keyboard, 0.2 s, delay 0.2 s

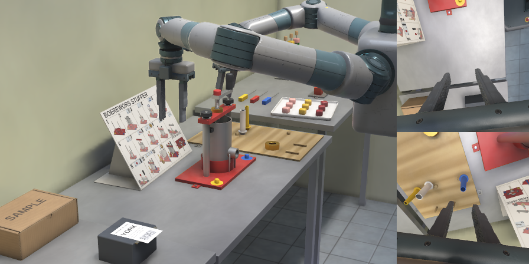R 94 677 2444, -16 96 23, -81 0 -58, 42. L -80 570 1825, 0 100 0, 89 0 -46, 57. Camera 884, 0 32 95, 100 0 0

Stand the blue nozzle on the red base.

R> d1 f12
